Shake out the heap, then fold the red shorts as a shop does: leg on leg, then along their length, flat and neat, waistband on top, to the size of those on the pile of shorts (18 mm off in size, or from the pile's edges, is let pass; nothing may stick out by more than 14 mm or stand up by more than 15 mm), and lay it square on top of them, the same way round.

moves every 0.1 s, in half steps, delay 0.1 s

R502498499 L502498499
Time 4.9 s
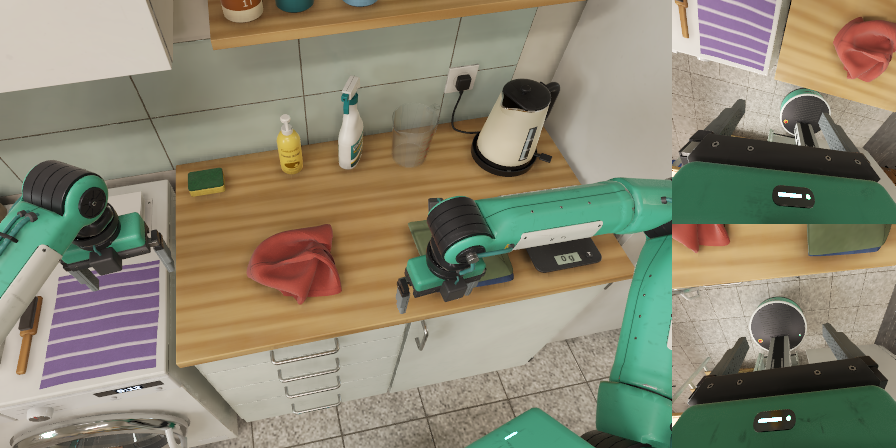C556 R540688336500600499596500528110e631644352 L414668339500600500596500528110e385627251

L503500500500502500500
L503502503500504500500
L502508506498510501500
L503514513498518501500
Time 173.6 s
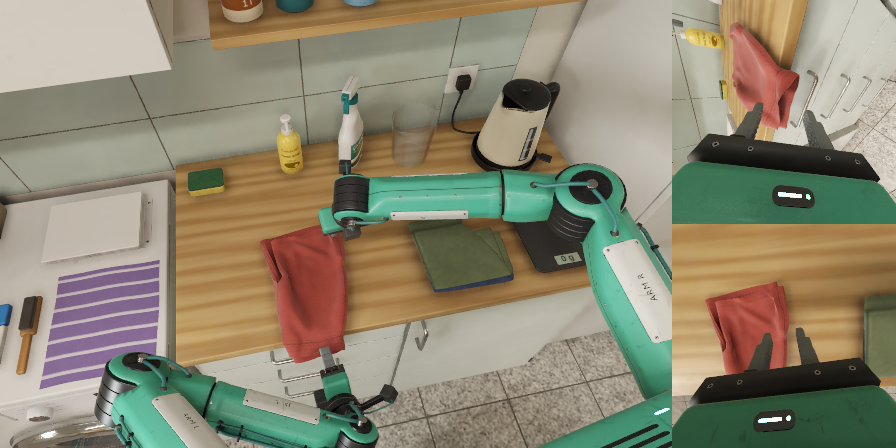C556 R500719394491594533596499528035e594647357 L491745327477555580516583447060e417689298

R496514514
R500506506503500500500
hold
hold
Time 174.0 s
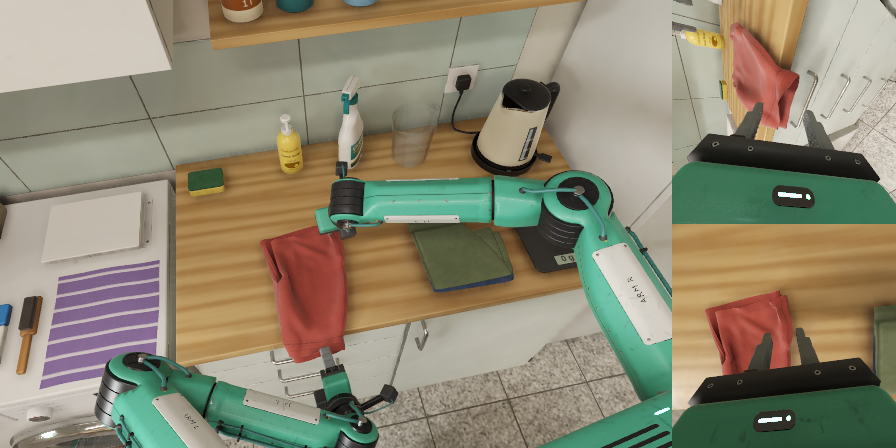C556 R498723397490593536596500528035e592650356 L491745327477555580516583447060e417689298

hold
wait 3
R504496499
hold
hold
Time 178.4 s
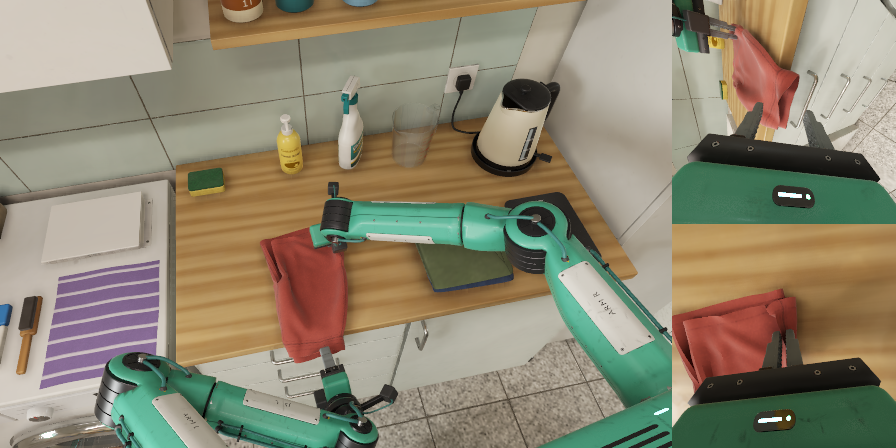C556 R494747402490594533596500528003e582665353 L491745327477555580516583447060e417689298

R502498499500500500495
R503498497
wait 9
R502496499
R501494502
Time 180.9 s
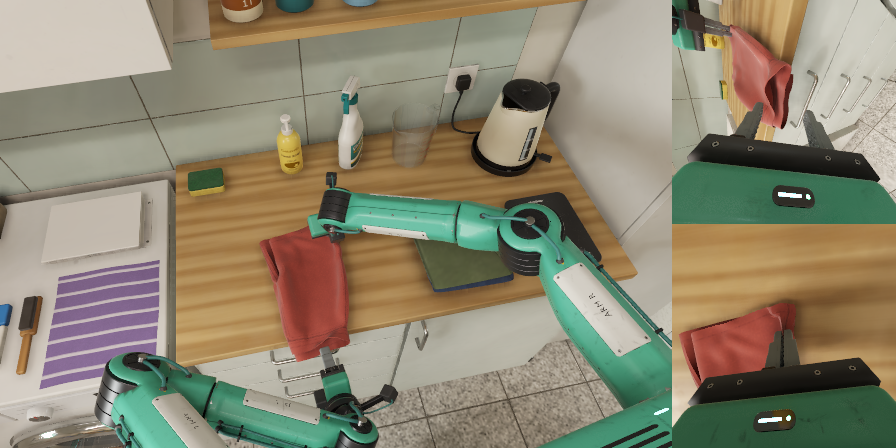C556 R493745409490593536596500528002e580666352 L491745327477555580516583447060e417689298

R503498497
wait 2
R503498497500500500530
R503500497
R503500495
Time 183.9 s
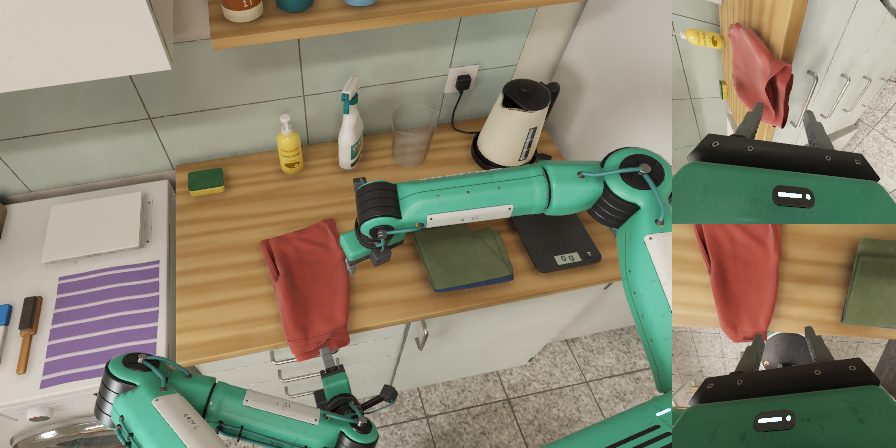C556 R513704363495599510590500543060e608637357 L491745327477555580516583447060e417689298

R505496488
R503498495
hold
hold
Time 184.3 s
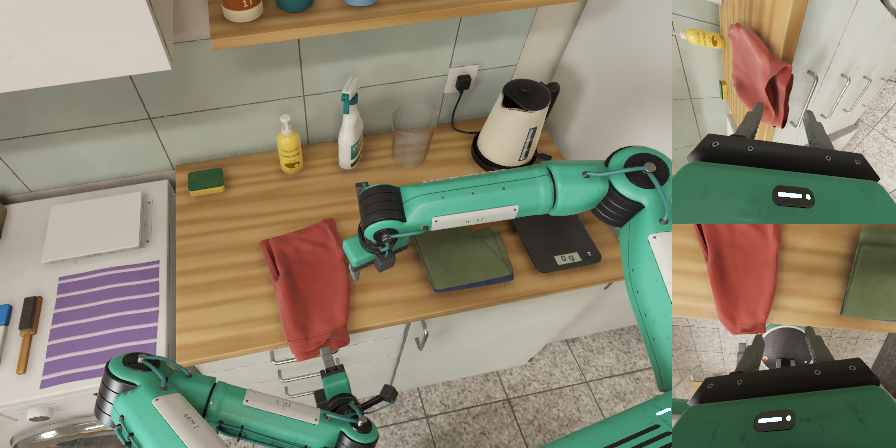C556 R515704359496600508590500544060e609637357 L491745327477555580516583447060e417689298

hold
R500500494497500503500
R494502487494504505500e500502500
R487506476492506509500
R481508469488510513500e500502500
R476510460483514517500e503502500
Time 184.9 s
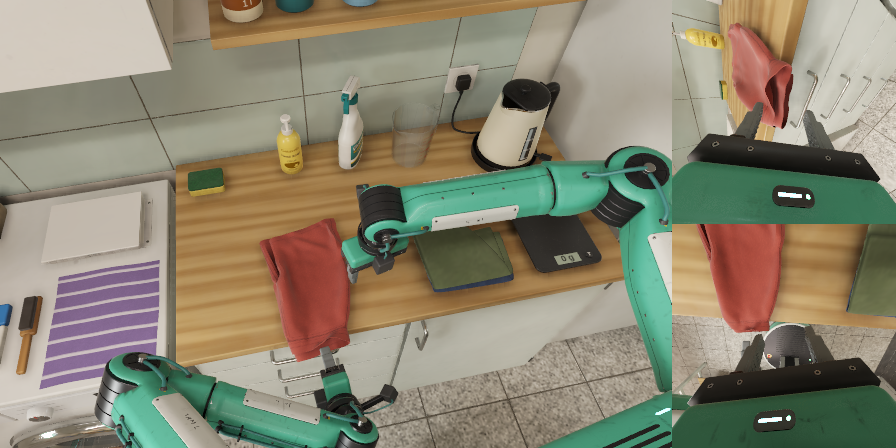C556 R513704357493600505591505542060e609637357 L491745327477555580516583447060e417689298

R469508453479518521500e504508502
R466508442474520522500e505514503
R460504436469524525500e505516503
R458500430463530527500e507512502
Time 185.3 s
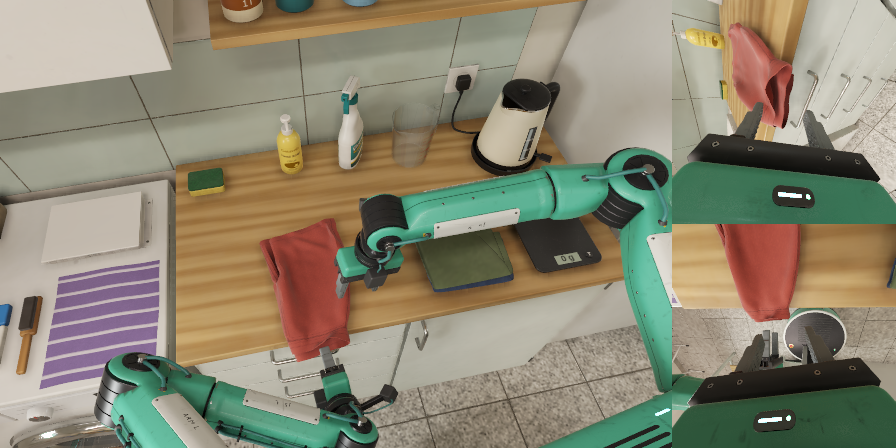C556 R506707348479597492593523528060e609638357 L491745327477555580516583447060e417689298

R454494426458534528500e507514502
R453486424453538528500e507516502
R451478423446542526500e508522503
R452470430440546526500e511524504
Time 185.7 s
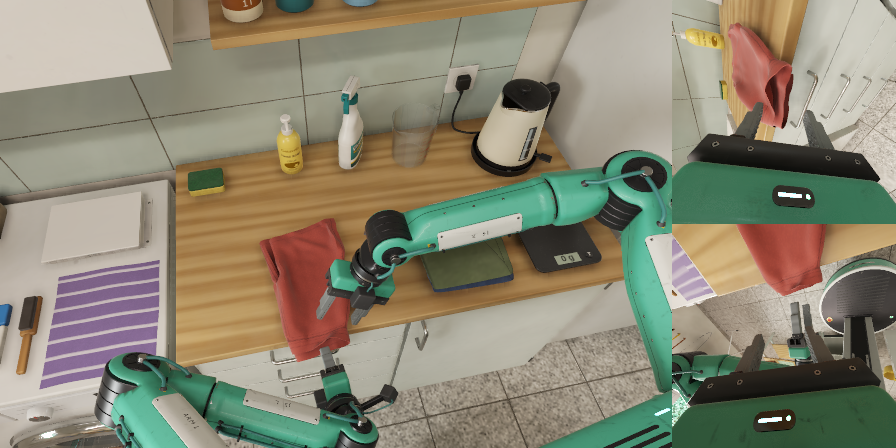C556 R496706333457586473590544495060e610640357 L491745327477555580516583447060e417689298

R452462436436550524500e514522504
R456454446431554521500e510522502
R459448459424556519500e510524502
R464448473419558517500e513526502
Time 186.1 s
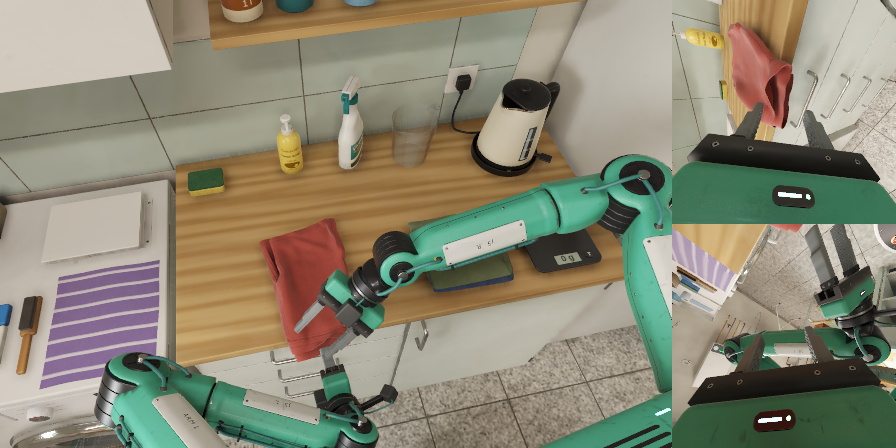C556 R486698320432560459571543445060e612643358 L491745327477555580516583447060e417689298

R470450489418560516500
R477456507415560513500
R485460526414562511500
R494472539413562510500e515528502
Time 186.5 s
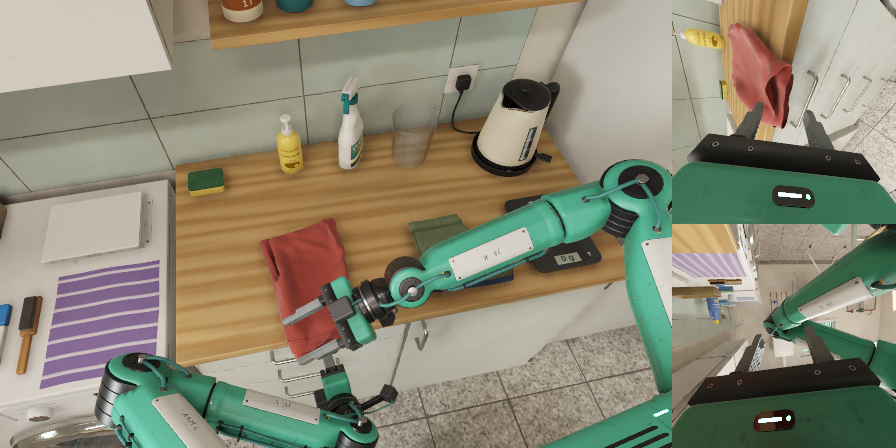C556 R479688318410529468535503406060e614646358 L491745327477555580516583447060e417689298

R506486550413564510500e511528501
R517500559416564510500e511528501
R529514567420564509500e513524499
R541526568424566508500e511522501 Le501498502
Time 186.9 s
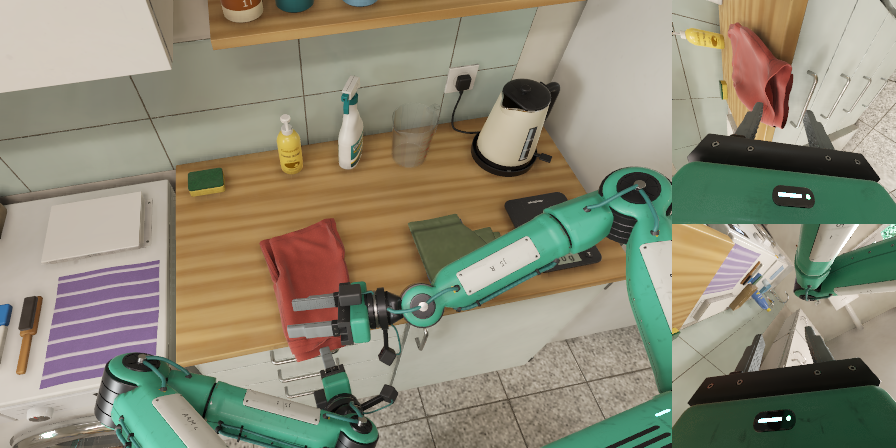C556 R479686328401512500493445417060e617651358 L491745327477555580516583447060e417689298

R555540566429566506500e511524501
R567546561434566507500e511518501
R575552556440564507500e510514499
R582556545447564506500e506512500
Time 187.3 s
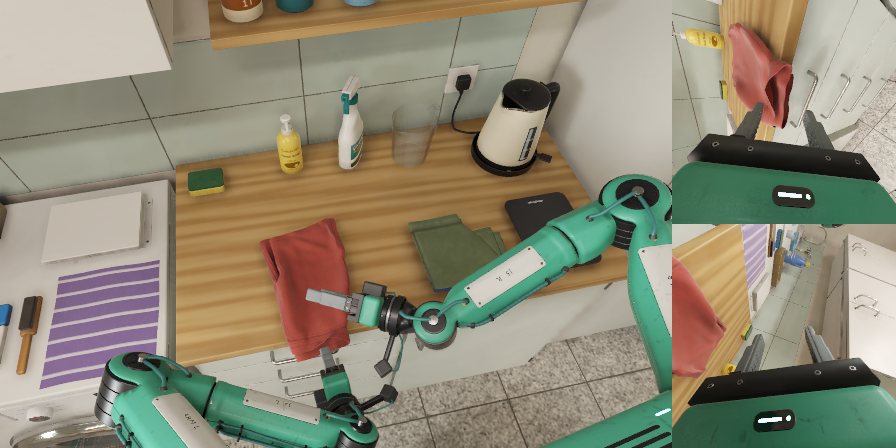C556 R490693343410517539469411467060e619655358 L491745327477555580516583447060e417689298

R588554537454562505500e508512501
R592554529460560503500e507518499
R592548523467556502500e507512499
R590542515474552501500e506508500
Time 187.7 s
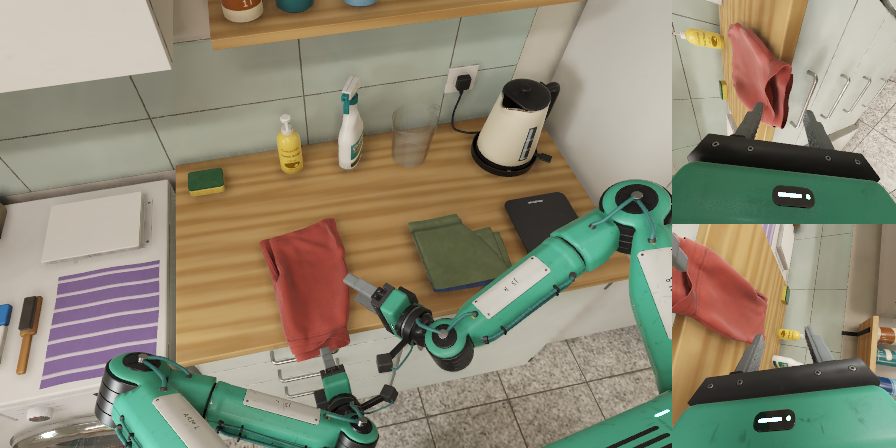C556 R508705351433533566469406514060e621658358 L491745327477555580516583447060e417689298

R587538509479548500500e504510499
R579532503483542499500e504510499
R571524499487538498500e503508500
R563518496492532497500e500506500
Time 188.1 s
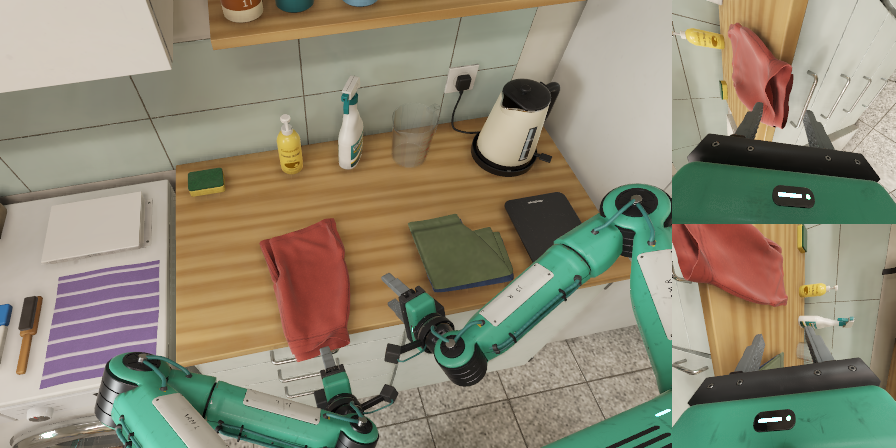C556 R526714353458545579479410539060e623660358 L491744327477555580516583447060e417689298

R553512497495526497500e499504498
R541508496496520498500e503500500
R531506497497514500500e504502499
R519502497499510498500
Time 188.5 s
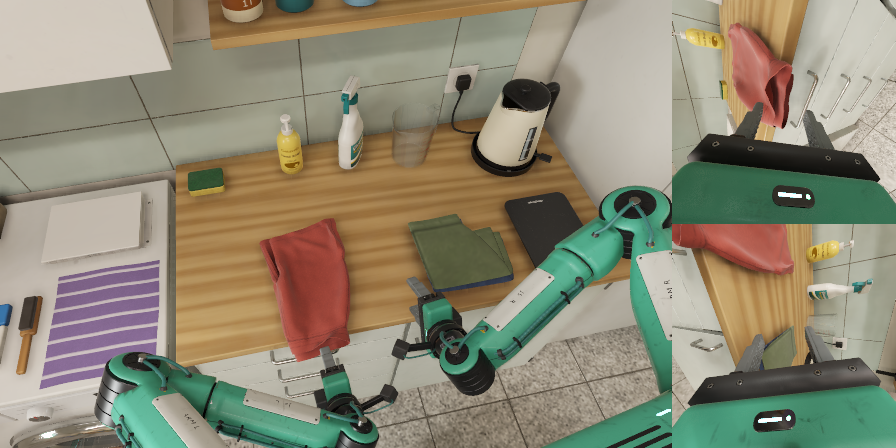C556 R538717352475549583486413547060e623661358 L491745327477555580516583447060e417689298

R509500498
hold
hold
hold
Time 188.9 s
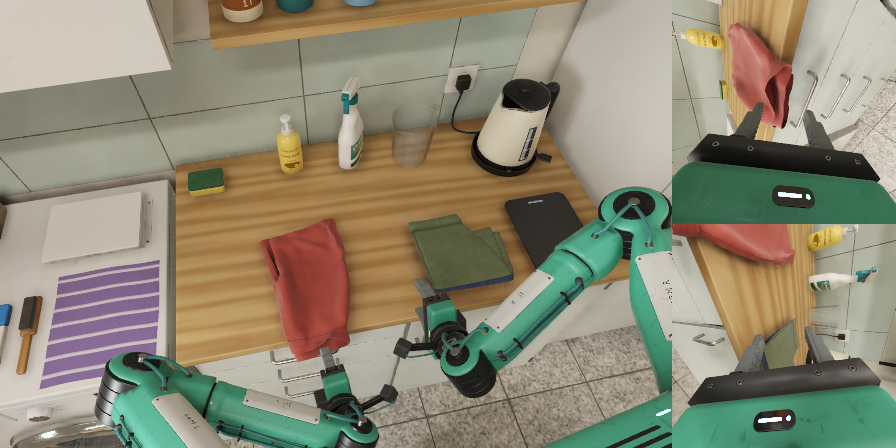C556 R540718352479550584487413549060e623662358 L491745327477555580516583447060e417689298

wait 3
L502500499500500500515
L500504500501500502500e495510488
L497506503504500502500e493516482
R500500497 L495508504e493514482
L498508504504502502500e494510487
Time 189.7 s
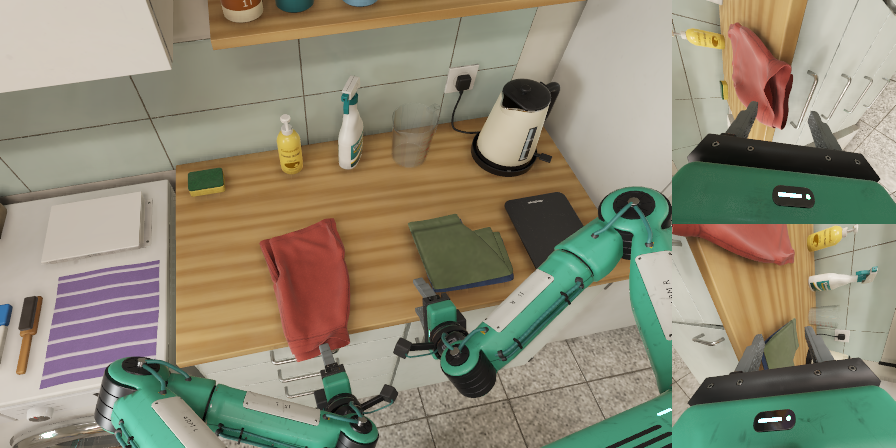C556 R540718352479550584487413549060e623662358 L491745327476554581515584448075e416691296

L500506506506502500500e496506490
L498506504506500500500e498504494
L497506505504500502500e499502496
L498506507504502502500e499502496
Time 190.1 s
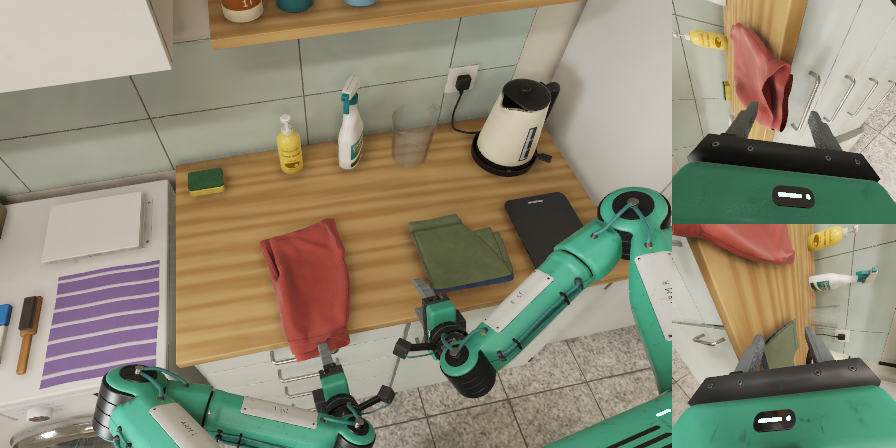C556 R540718352479550584487413549060e623662358 L490747329477552582514586450075e415692294

L499504508504502502500e498504494
L499502508504500502500e495508491
L497500508504500502500e495506488
L497502508504500502500e496506490
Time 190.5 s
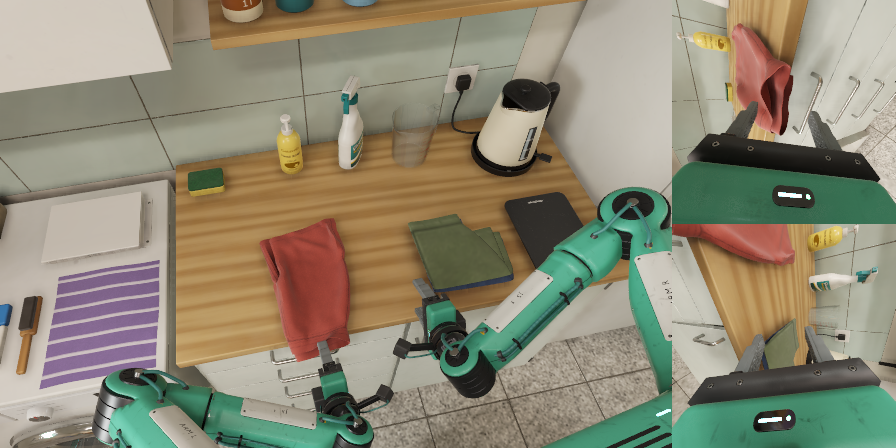C556 R540718352479550584487413549060e623662358 L490749331477549584513587453075e415694293

L497502508504500502500e495504491
L498500510e495504491
L498498510e495496497
L498498510
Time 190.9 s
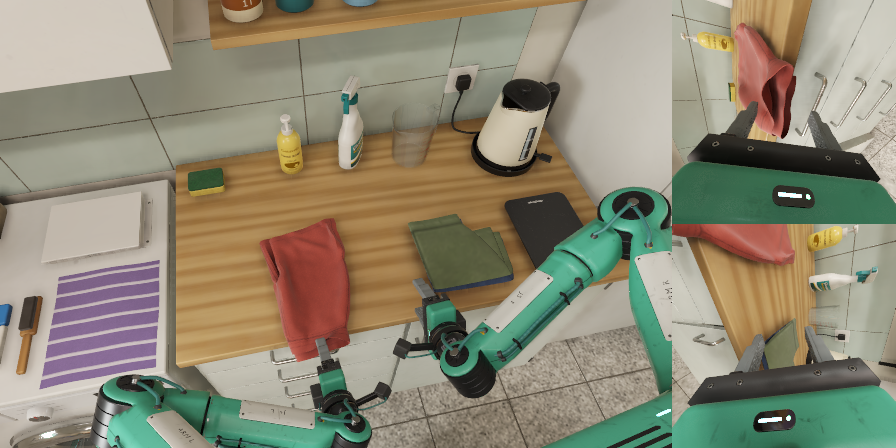C556 R540718352479550584487413549060e623662358 L489749333476547585512588455075e414695291

L498498510
L498500510
L499498508502502499500
L499498508
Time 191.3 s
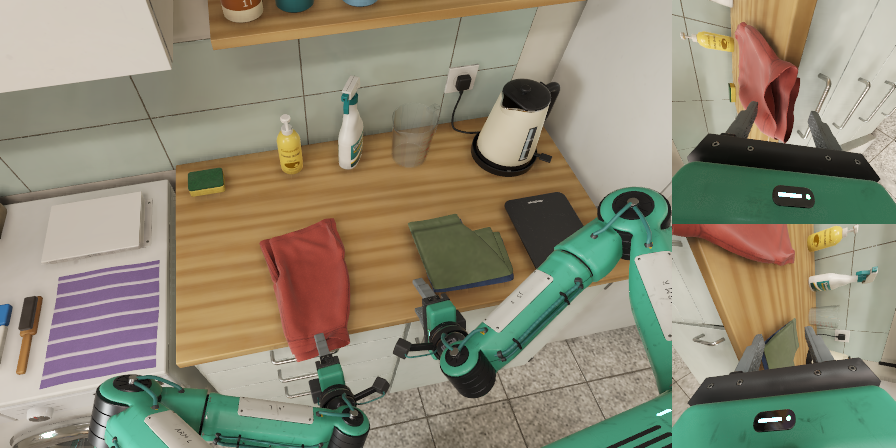C556 R540718352479550584487413549060e623662358 L488749335476547585512588455075e414694291

L498498510
L499498511
L498498510
L498498510
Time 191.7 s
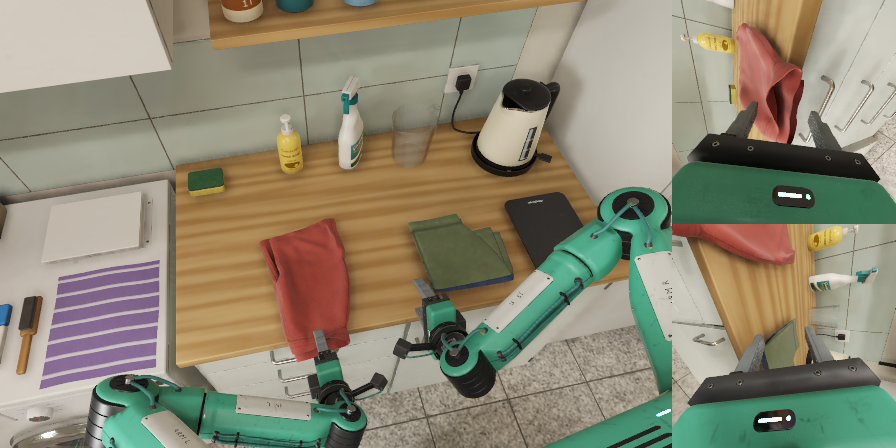C556 R540718352479550584487413549060e623662358 L487749338477546586512589455075e413693290

L498498510
L498498510
L498498510
L498498510
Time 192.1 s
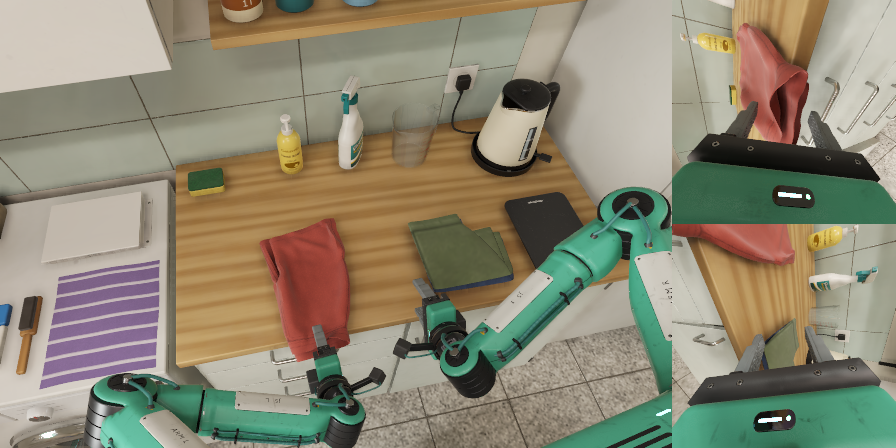C556 R540718352479550584487413549060e623662358 L487749340477546586512589455075e413692290

L498498510
L498498507
L500498503
hold
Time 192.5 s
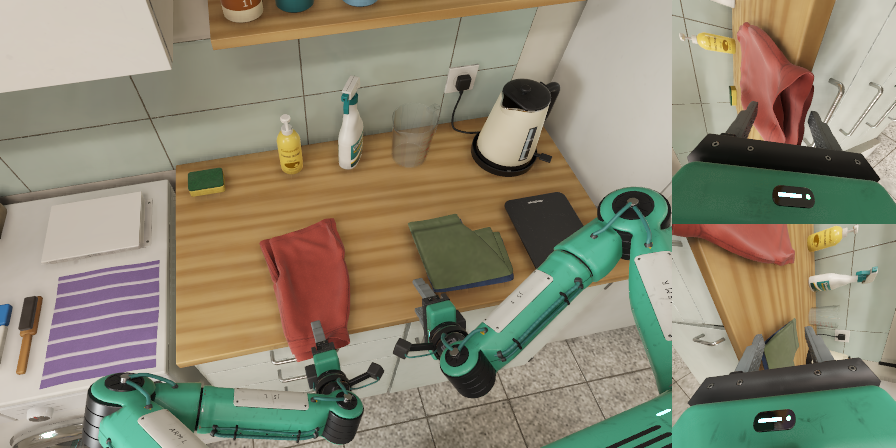C556 R540718352479550584487413549060e623662358 L486749342477546586512589455075e412691290

hold
L502496499500500500460
L502496499500500500460
L502494499500500500460
L503494497501500502460
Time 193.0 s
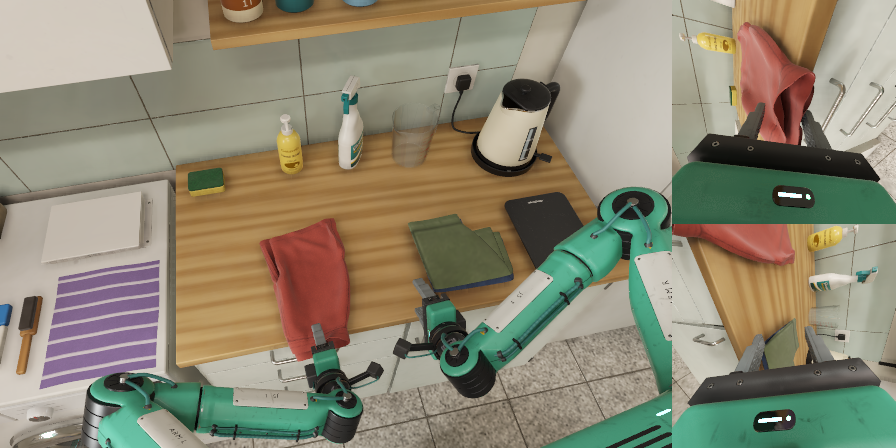C556 R540718352479550584487413549060e623662358 L486749343477547585512588455044e412691290

L503494497501500502490
L503494497500500500495
L502496499500500500494
L502498499500500500490
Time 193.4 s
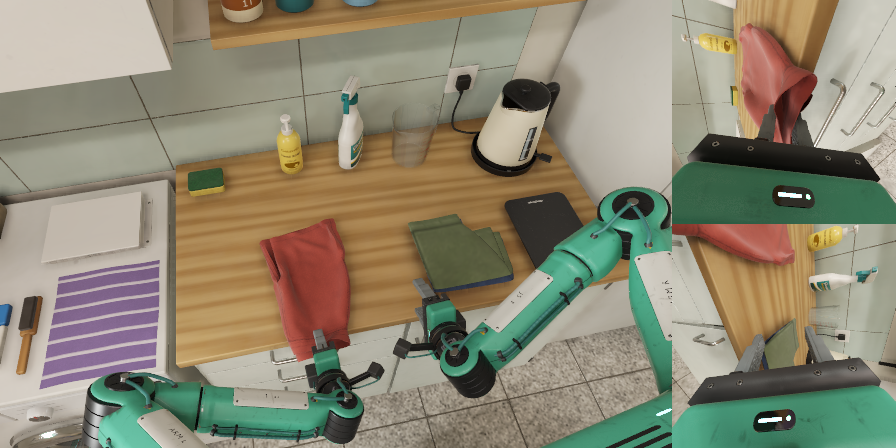C556 R540718352479550584487413549060e623662358 L486748342477546586512589455021e412691291

L500498497500500500495
L500498497500500500494
L502498499e502492509
Le504496507
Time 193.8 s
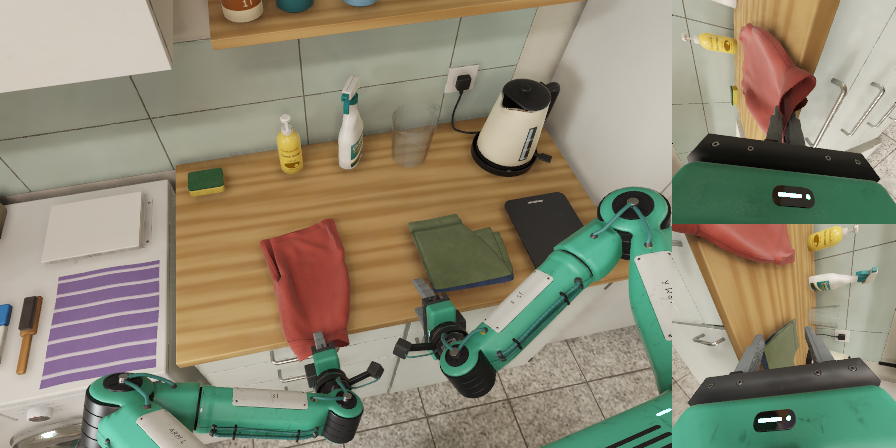C556 R540718352479550584487413549060e623662358 L486748342477546586512589455006e412691290

hold
hold
hold
hold
hold
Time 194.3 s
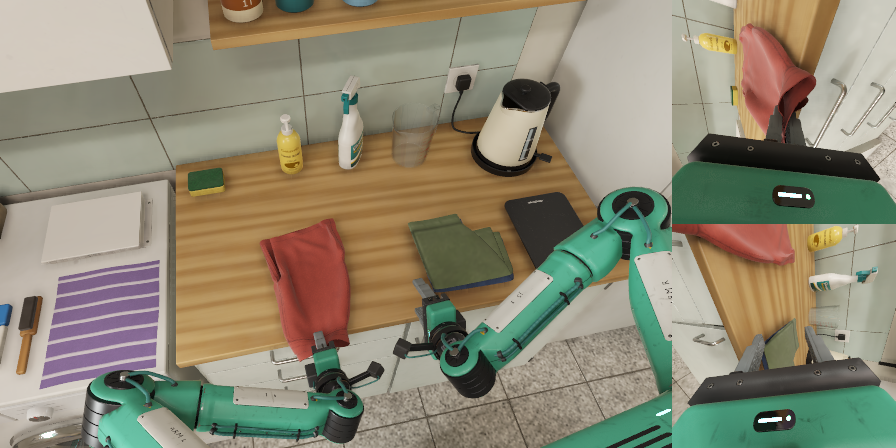C556 R540718352479550584487413549060e623662358 L486748343477546586512589455007e412690291

hold
L502496496497500500500
L502494496493500498500
L502492496490500498500
L502490493487500498500
L502486493486500496500
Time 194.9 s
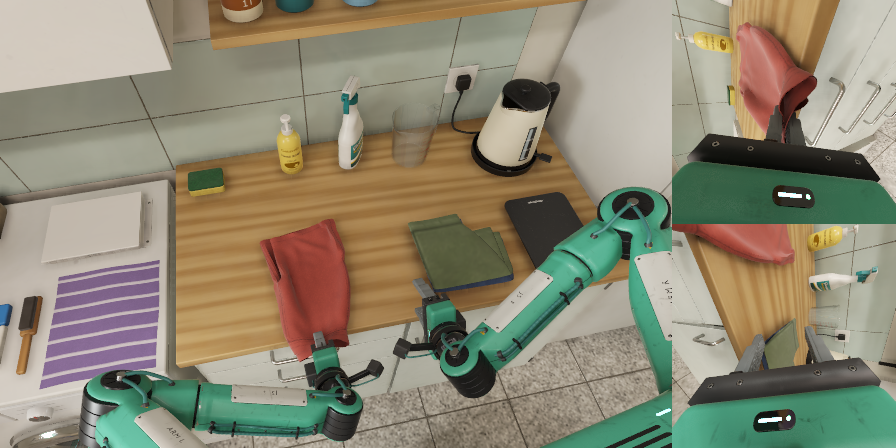C556 R540718352479550584487413549060e623662358 L486747342477550583513587452007e411689291

L502484493485500495500
L502484493485500495500
L501484492483500496500
L502482490483500496500
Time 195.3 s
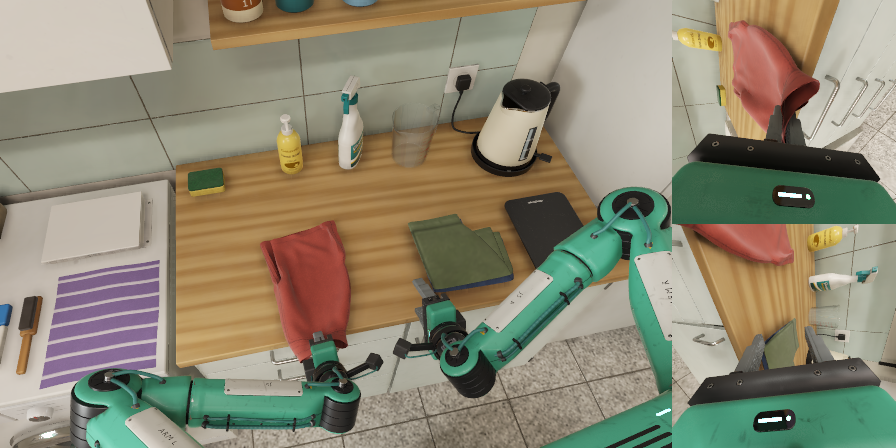C556 R540718352479550584487413549060e623662358 L486745341479560578516580443007e409685290

L502480490483500496500
L502480490483500496500
L502480490483500496500e491470502
L502480490485500495500
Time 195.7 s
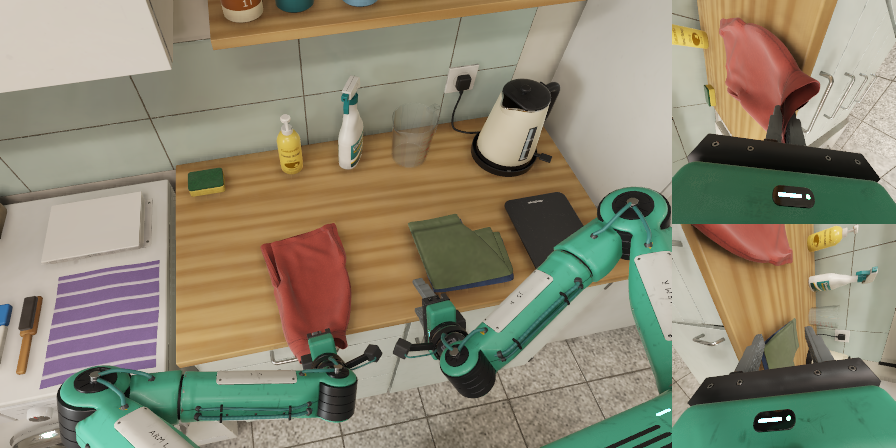C556 R540718352479550584487413549060e623662358 L486741339481569570518572433007e407681290

L501478492485500495500
L502478490483500496500
L501476489483500496500
L501474489483500496500
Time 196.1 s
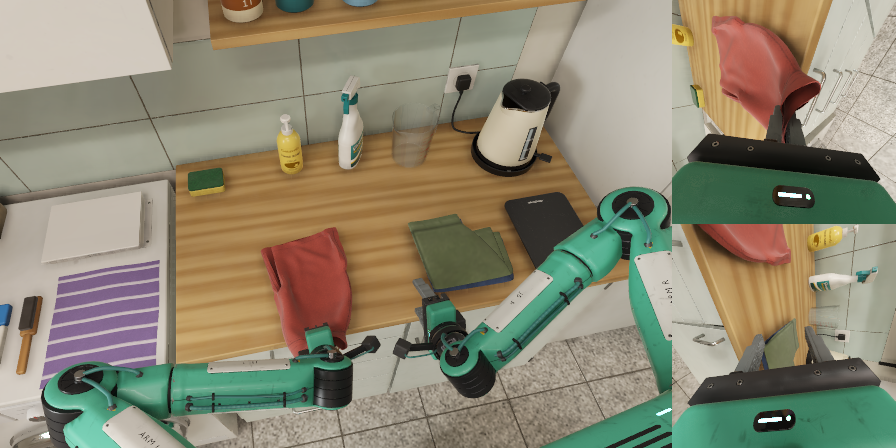C556 R540718352479550584487413549060e623662358 L486737338483578561520563425007e406675289

L501472489483500496500
L501470489483500496500
L501470489483500496500
L501468489483500496500
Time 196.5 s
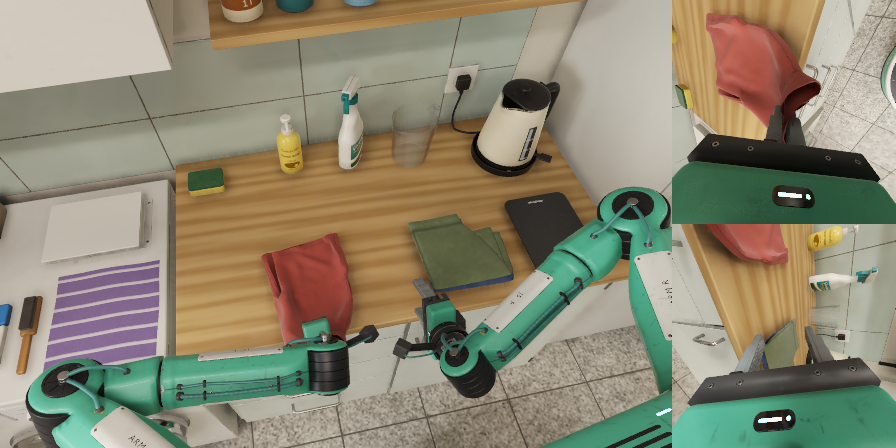C556 R540718352479550584487413549060e623662358 L485732336486585551522553418007e404670289

L499464490485500495500
L499462490485500495500
L499460490483500496500
L499456490483500496500e495468497
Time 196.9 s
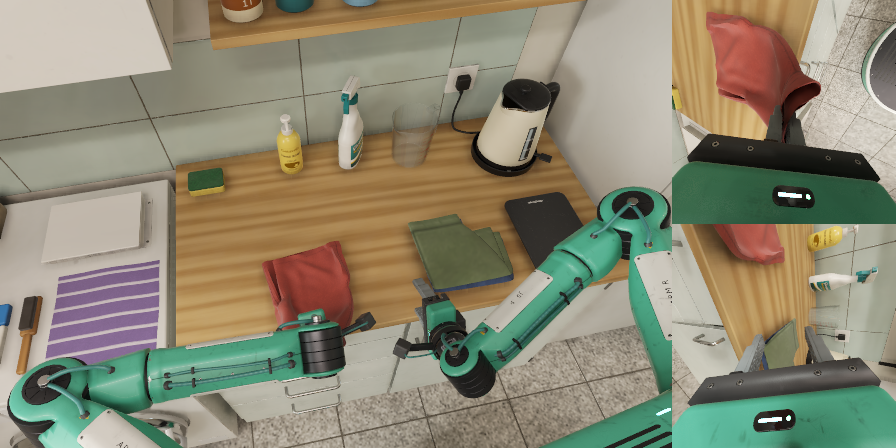C556 R540718352479550584487413549060e623662358 L485726334489590542524544413007e403664287

L499454490483500496500e495464497
L499452490485500498500
L499458493487500498500
L499464493489500496500
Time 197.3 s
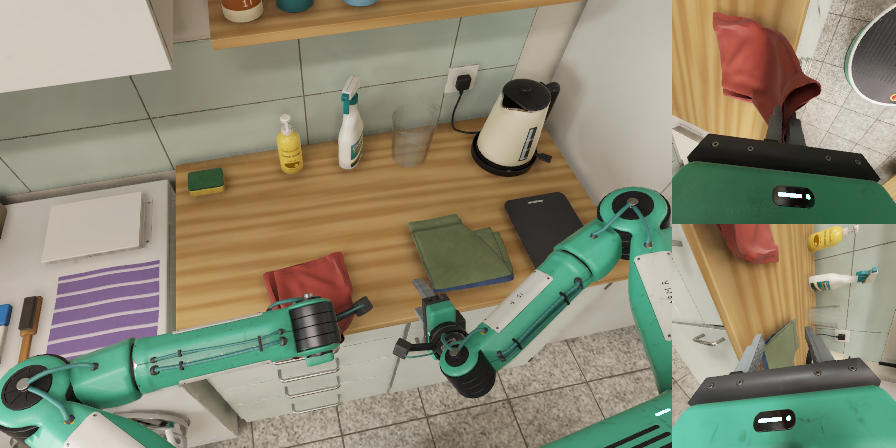C556 R540718352479550584487413549060e623662358 L484716332492595530525531408007e402658286

L499476496
L500484497496500498500
L500492497
hold
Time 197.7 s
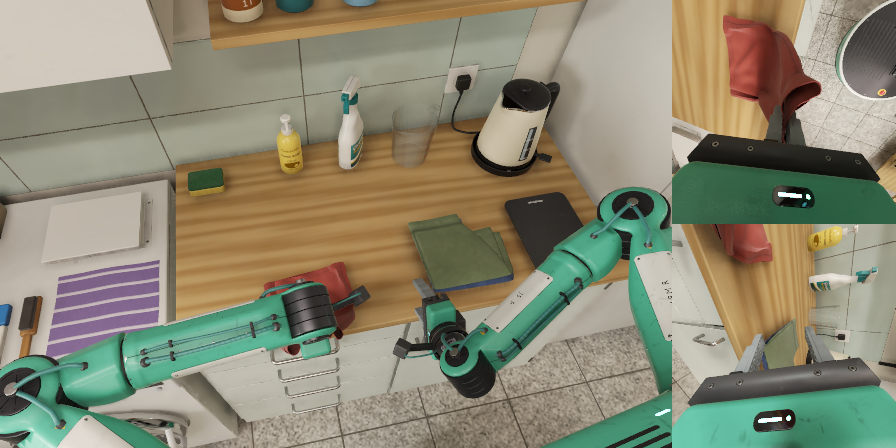C556 R540718352479550584487413549060e623662358 L484711332494597524525525407007e401655285

hold
L503498497
hold
L503496497
L503494495498500501500
L503490492497500500500
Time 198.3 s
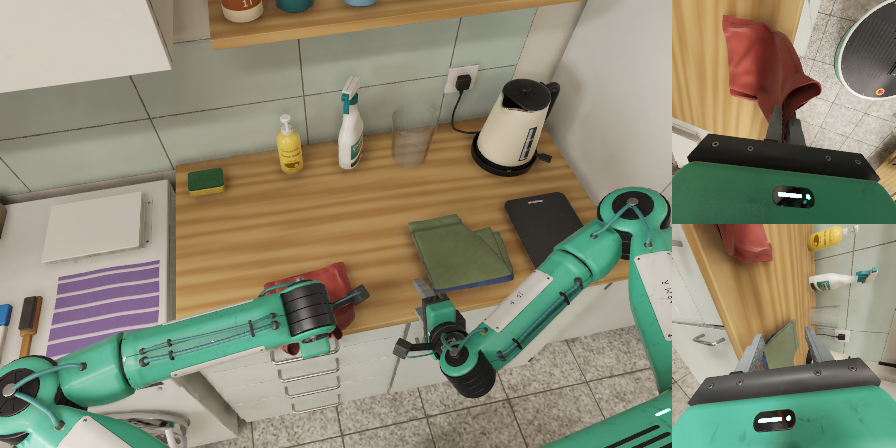C556 R540718352479550584487413549060e623662358 L484710331494597524525525407007e401655285

L504488489494500500500
L504486486493500498500
L504486486493500498500
L504486486493500498500
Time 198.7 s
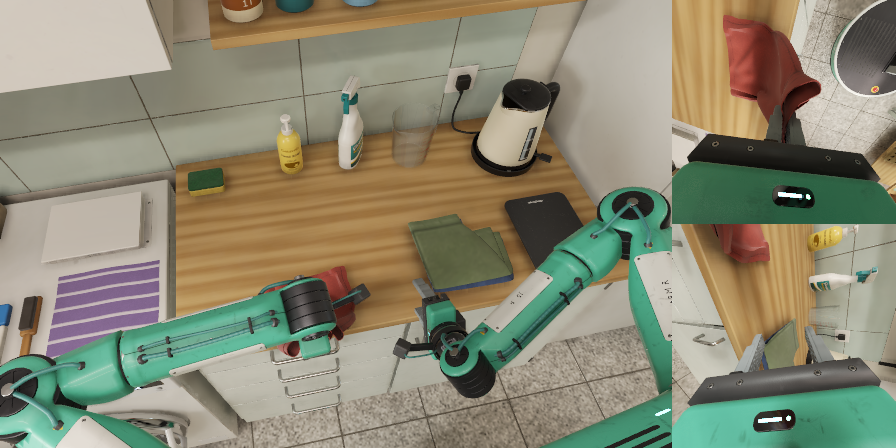C556 R540718352479550584487413549060e623662358 L484708330494598521526521406007e401654285

L504486486493500498500
L505486488494500500500
L505486488494500500500
L504490489
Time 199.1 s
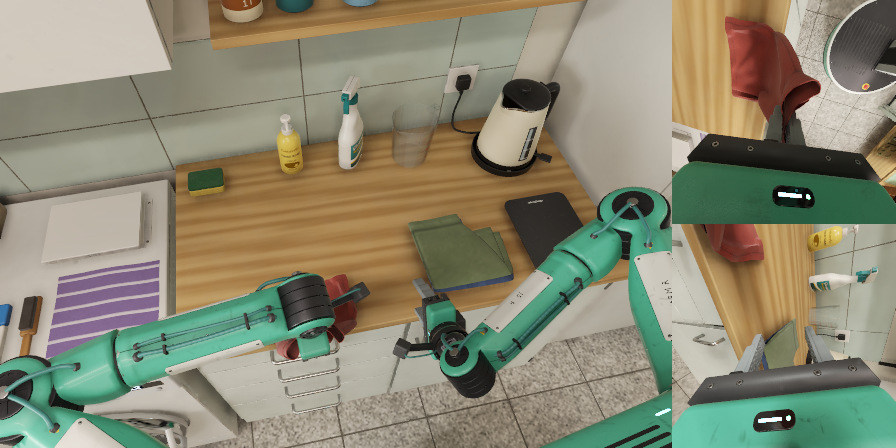C556 R540718352479550584487413549060e623662358 L484706327495599516526517405007e401652285

L502492493
L502496496499500498500
hold
hold
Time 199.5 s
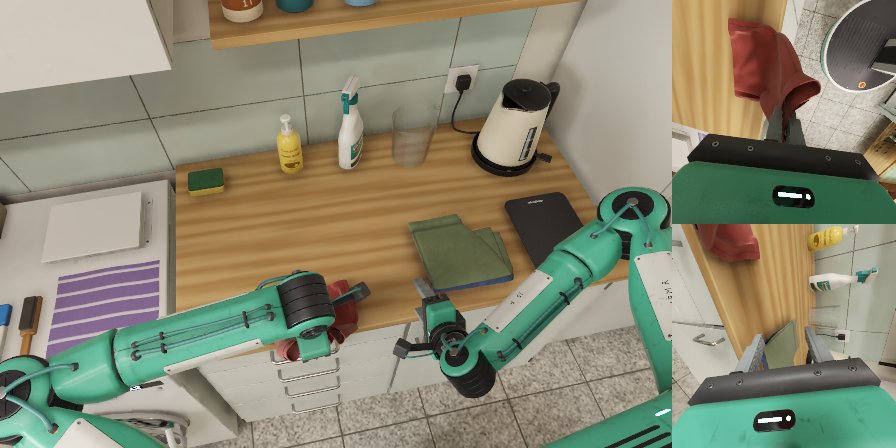C556 R540718352479550584487413549060e623662358 L485705326496599514526515405007e401652285

hold
hold
L502498499498500501500
L501502502497500500500
L500506506496500498500
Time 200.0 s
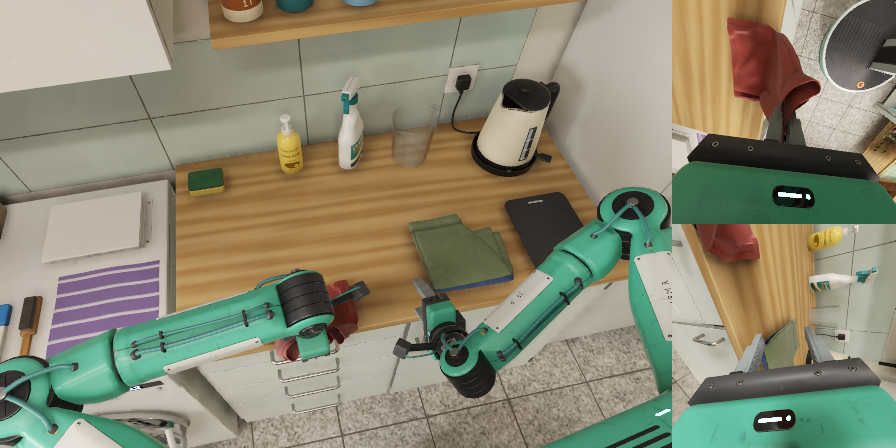C556 R540718352479550584487413549060e623662358 L485705326496599513526514404007e401652285

L498508510493498498500
L495512515489498496500
L496516520486500496500
L493516522486500496500
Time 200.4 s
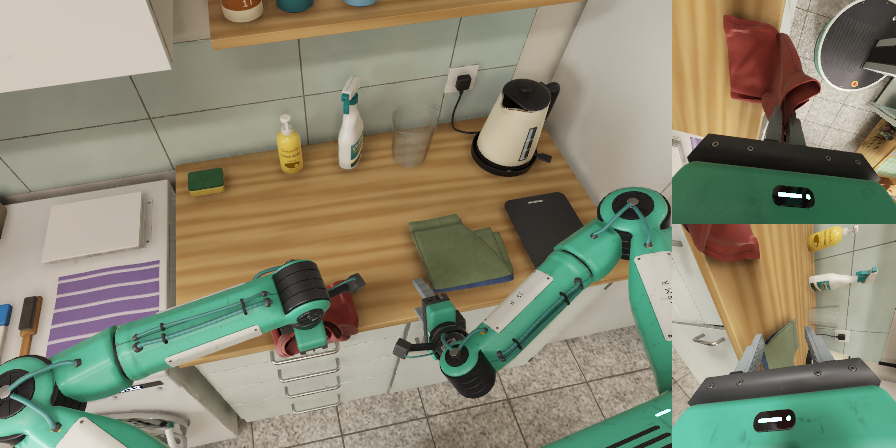C556 R540718352479550584487413549060e623662358 L483708329498600507527507404007e401653285

L494516524486498496500
L494518524486498496500
L494518524486498496500
L493516525486498496500e507504515
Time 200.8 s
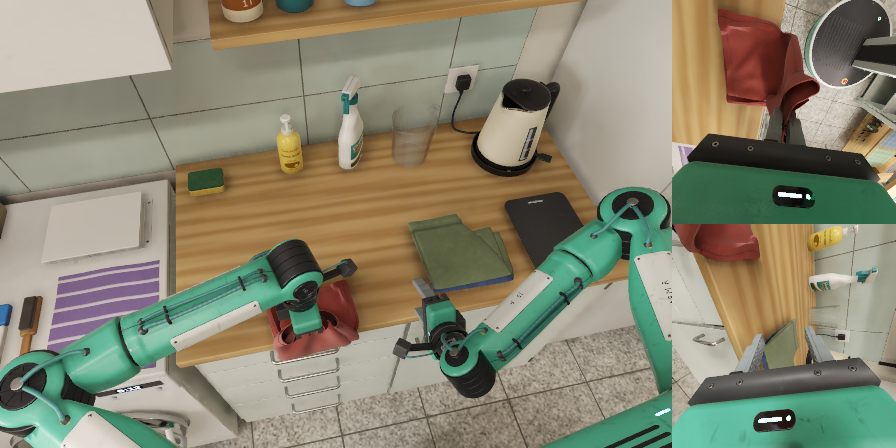C556 R540718352479550584487413549060e623662358 L482712334501600496528496404007e402656287

L493516525486500496500
L491516526486500496500
L492516528486500496500
L491516529486498496500
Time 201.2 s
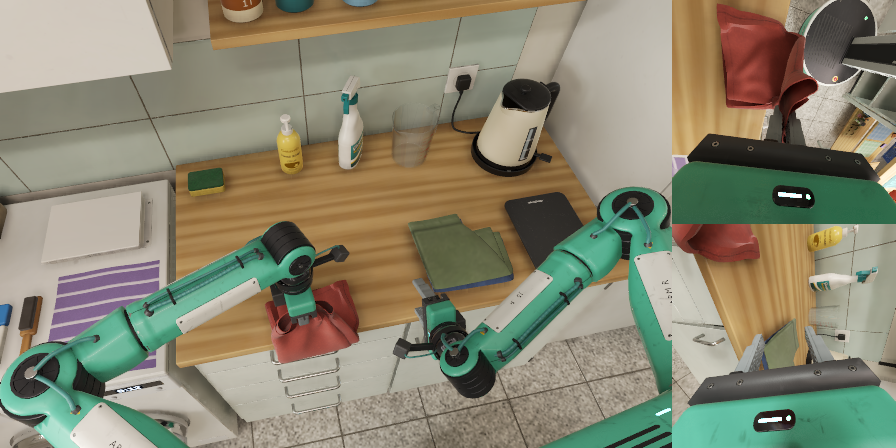C556 R540718352479550584487413549060e623662358 L479716340504599485528485405007e404657291

L492516531486498496500
L492516531488498495500
L489516530488500495500
L491516529486500496500
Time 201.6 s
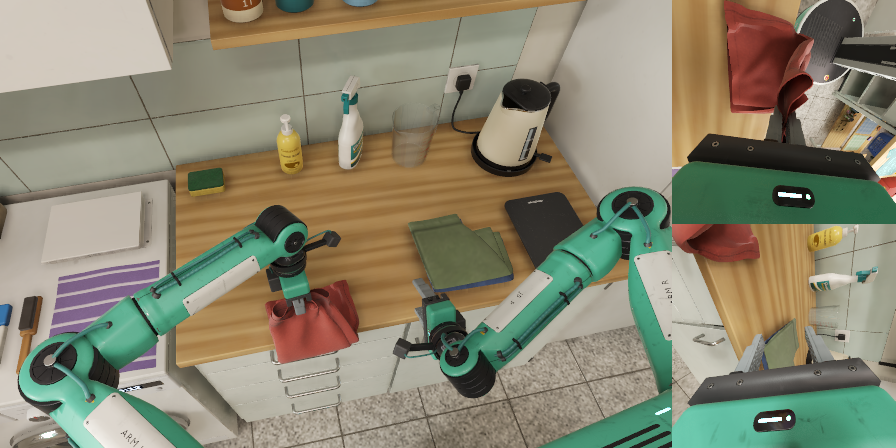C556 R540718352479550584487413549060e623662358 L477720347508597475528474408007e407660295

L491518529486500496500
L492518528486500496500
L491520526486498496500
L493520525486498496500e524512527
